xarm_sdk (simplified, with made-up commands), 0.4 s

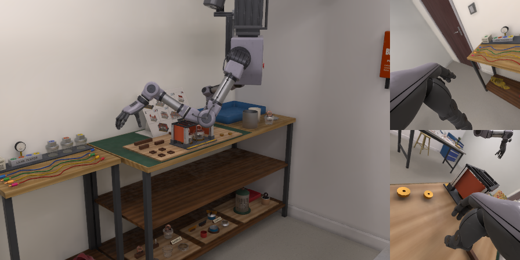R 281 -572 80, 1 1 -100, 11 99 1, 47, tips 15 16 124, 23 78 125, 5 78 126, -11 40 66, -27 37 60. L 578 428 327, 12 -2 -99, -83 -55 -9, 96, tips 15 12 123, 26 -105 124, 5 -106 125, -16 -106 122, -40 -102 103. Base. Camera -80 2403 897, 15 -95 -28, -99 -16 0
right.set_servo_cartesian([280.5, -572.2, 80.3, 179.2, 0.3, 173.4])
right.set_gripper_position(415)
right.move_thumb(14.9, 16.2, 124.3)
right.move_index(23.3, 78.0, 125.1)
right.move_middle(5.0, 78.0, 125.5)
right.move_ring(-11.3, 40.0, 65.8)
right.move_little(-26.9, 37.0, 59.7)
left.set_servo_cartesian([578.0, 427.9, 327.4, -175.0, -5.0, -56.9])
left.set_gripper_position(850)
left.move_thumb(15.1, 12.0, 123.1)
left.move_index(25.9, -105.4, 124.4)
left.move_middle(5.0, -106.2, 125.3)
left.move_ring(-16.1, -106.3, 121.7)
left.move_little(-39.7, -102.0, 103.2)
base.move(0.0, 0.0, 0.0)

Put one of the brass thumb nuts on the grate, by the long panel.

right.set_servo_cartesian([279.8, -578.1, 71.3, 179.8, -0.1, 174.4])
right.move_thumb(15.0, 15.3, 124.4)
right.move_index(23.2, 78.1, 125.1)
right.move_middle(5.0, 77.4, 125.0)
right.move_ring(-11.3, 40.0, 65.7)
right.move_little(-27.1, 36.9, 59.7)
left.set_servo_cartesian([578.0, 427.9, 327.2, -175.0, -5.0, -56.9])
left.move_thumb(15.0, 11.9, 123.1)
base.move(0.0, -0.1, 0.0)
